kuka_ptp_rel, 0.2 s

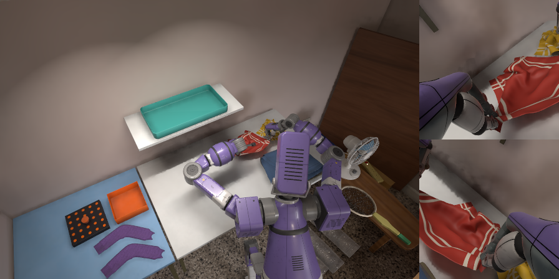R joints 123 33 -70 78 85 -69 5, 656 -73 100, -6 8 -99, 76 65 0, 0, tips 14 42 124, 21 46 124, 6 51 126, -12 47 122. L joints 139 51 -90 118 65 -82 82, 562 146 104, 2 -10 -99, -98 -19 0, 0, tips 15 -38 125, 21 -50 126, 4 -47 125, -13 -47 122. Torso joints 238. Base. Camera -429 367 1329, 67 -4 -74, -9 -99 -3

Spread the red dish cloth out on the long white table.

R: PTP_REL {A1 0.58, A2 0.40, A3 0.63, A4 0.82, A5 0.17, A6 -0.79, A7 3.34}
L: PTP_REL {A1 0.25, A2 0.72, A3 0.93, A4 0.33, A5 0.85, A6 0.11, A7 0.53}
